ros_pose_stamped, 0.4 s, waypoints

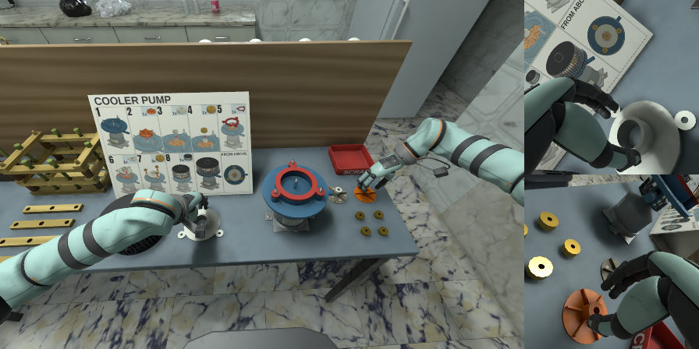R 524 -349 45, 0 0 -100, -10 99 0, 30, tips 13 18 104, 20 61 105, 6 61 105. L 442 150 47, 0 0 -100, -99 17 0, 51, tips 13 -8 105, 20 -71 105, 5 -71 105. Base. Head -2 41. Camera 150 -4 551, 65 -3 -76, -4 -100 1
right_pose: {position: {x: 0.5235, y: -0.3495, z: 0.0454}, orientation: {x: -0.050, y: 0.999, z: 0.002, w: 0.001}}
right_gripper: {position: 0.0302}
right_thumb: {thumb_x: 0.0132, thumb_y: 0.0178, thumb_z: 0.1042}
right_index: {index_x: 0.0205, index_y: 0.0606, index_z: 0.1054}
right_middle: {middle_x: 0.0057, middle_y: 0.0606, middle_z: 0.1054}
left_pose: {position: {x: 0.4423, y: 0.1497, z: 0.0470}, orientation: {x: 0.644, y: -0.765, z: -0.001, w: 0.000}}
left_gripper: {position: 0.0507}
left_thumb: {thumb_x: 0.0126, thumb_y: -0.0076, thumb_z: 0.1047}
left_index: {index_x: 0.0199, index_y: -0.0709, index_z: 0.1054}
left_middle: {middle_x: 0.0048, middle_y: -0.0710, middle_z: 0.1053}
base: {forward: 0.0000, left: 0.0000, turn_left: 0.000}
head: {pan: -0.041, tilt: 0.717}

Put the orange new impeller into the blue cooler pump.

right_pose: {position: {x: 0.5259, y: -0.3488, z: 0.0438}, orientation: {x: -0.050, y: 0.999, z: 0.002, w: 0.001}}
right_gripper: {position: 0.0300}
right_thumb: {thumb_x: 0.0134, thumb_y: 0.0170, thumb_z: 0.1042}
right_index: {index_x: 0.0206, index_y: 0.0600, index_z: 0.1054}
right_middle: {middle_x: 0.0057, middle_y: 0.0607, middle_z: 0.1054}
left_pose: {position: {x: 0.4424, y: 0.1499, z: 0.0469}, orientation: {x: 0.644, y: -0.765, z: -0.001, w: 0.000}}
left_gripper: {position: 0.0505}
left_thumb: {thumb_x: 0.0124, thumb_y: -0.0074, thumb_z: 0.1046}
left_index: {index_x: 0.0198, index_y: -0.0711, index_z: 0.1054}
left_middle: {middle_x: 0.0048, middle_y: -0.0712, middle_z: 0.1054}
base: {forward: 0.0000, left: -0.0001, turn_left: 0.000}
